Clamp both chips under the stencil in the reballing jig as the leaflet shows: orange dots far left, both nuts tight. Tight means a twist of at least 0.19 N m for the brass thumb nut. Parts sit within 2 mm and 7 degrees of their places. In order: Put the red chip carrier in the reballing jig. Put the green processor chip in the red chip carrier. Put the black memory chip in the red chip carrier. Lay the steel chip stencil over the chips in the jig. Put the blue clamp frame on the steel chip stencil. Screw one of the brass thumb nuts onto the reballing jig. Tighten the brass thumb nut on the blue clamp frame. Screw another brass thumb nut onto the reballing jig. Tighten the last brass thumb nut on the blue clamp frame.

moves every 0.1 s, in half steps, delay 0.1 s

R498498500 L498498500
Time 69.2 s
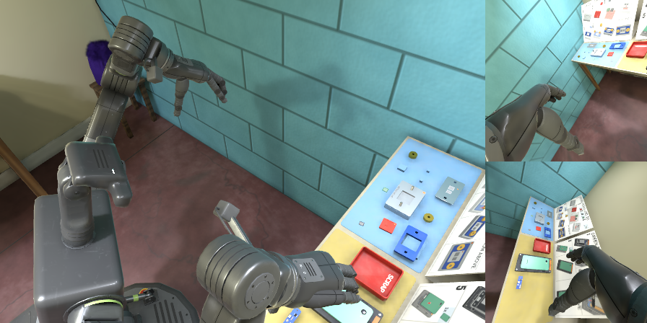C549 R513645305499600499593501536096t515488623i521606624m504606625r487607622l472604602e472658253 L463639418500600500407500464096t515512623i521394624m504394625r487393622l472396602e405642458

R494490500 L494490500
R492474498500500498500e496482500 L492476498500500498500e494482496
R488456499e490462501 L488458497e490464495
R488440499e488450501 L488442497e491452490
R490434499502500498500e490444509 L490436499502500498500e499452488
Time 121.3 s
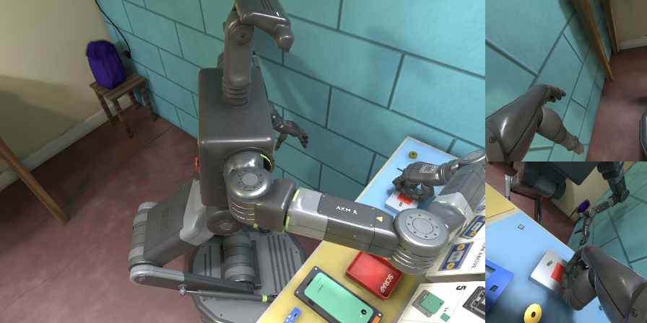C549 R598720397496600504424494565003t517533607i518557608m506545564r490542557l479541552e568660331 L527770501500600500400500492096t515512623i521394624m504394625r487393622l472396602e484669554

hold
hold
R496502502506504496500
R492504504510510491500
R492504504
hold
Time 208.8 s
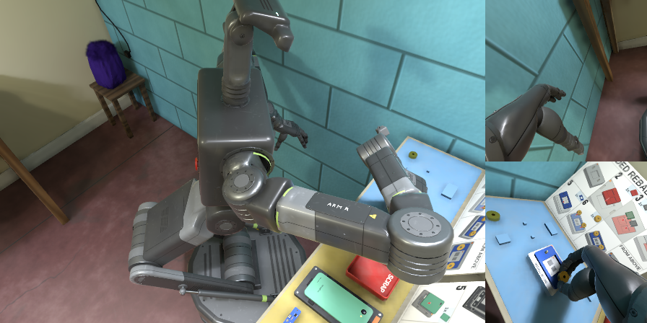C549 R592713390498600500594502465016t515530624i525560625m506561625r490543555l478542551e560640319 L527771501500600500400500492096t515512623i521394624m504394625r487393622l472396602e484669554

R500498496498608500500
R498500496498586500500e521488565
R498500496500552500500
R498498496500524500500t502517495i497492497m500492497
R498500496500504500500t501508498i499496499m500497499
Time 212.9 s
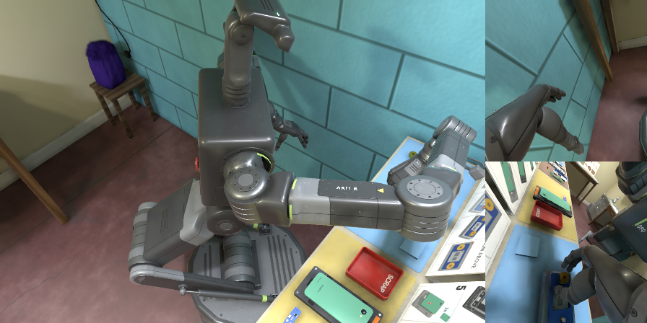C549 R592713388501600501408501461037t515521624i524573625m506572625r490540566l478539559e570648342 L527770501500600500400500492096t515512623i521394624m504394625r487393622l472396602e484669554

hold
R498498500t500505500i500495500m500496500
hold
Ri500495500m500495500
R498496498t500504500i500495500m500496500
Ri500495500m500495500
R498498498500504500500t500504500i500495500m500495500
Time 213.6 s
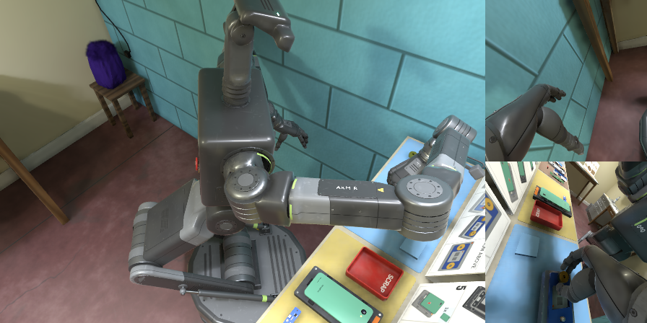C549 R592713388501600501408501461026t515526624i524566625m506567625r490540566l478539559e570648342 L527771501500600500400500492096t515512623i521394624m504394625r487393622l472396602e484669554

R498500498500528500500t499504500i500495500m500495500
R498500498500556500500t499499500i500495500m500495500e493504472
R500500498500588500500t500504499i499498499m500499499
R500500498500610500500t502512497i498495498m500497498r500500498l500500498e476502431
R500498498500622500500t503520494i498493497m500494497r500500497l501500497
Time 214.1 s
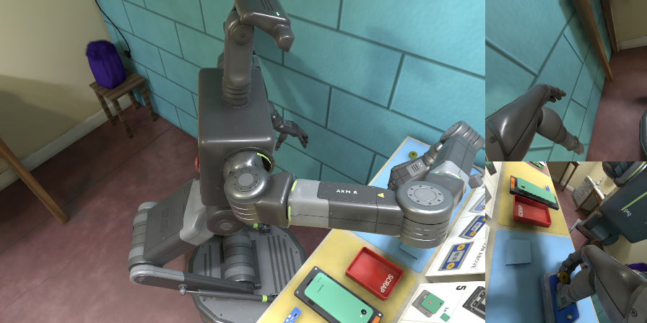C549 R591713388501600500400501493019t514527624i524561626m506561625r490540566l478539559e569649337 L527770501500600500400500492096t515512623i521394624m504394625r487393622l472396602e484669554

R500498498500626500500t503520494i498491497m500492497e457494406
R498498500502624498500i498489497m500491497r500500497l501501497
R498496498502624498500r500500497e441486405
R500498498502624498500l500500498
R500498498502622500500r500500497l500500498e436470425
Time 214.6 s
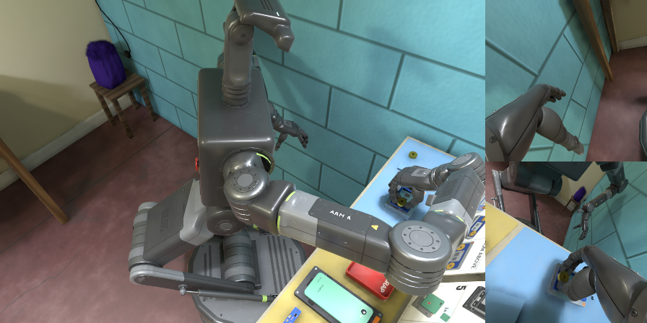C549 R591713389501600499442502582016t515530624i524561626m507561625r491540561l479540555e559648316 L527770501500600500400500492096t515512623i521394624m504394625r487393622l472396602e484669554

R500498498502608500500
R500498498500592498500r499501497l500501498e460448470
R500498498500582498500
R500498498500572498500e480430505
R498498498502564500500i498489496r500501499l500501499
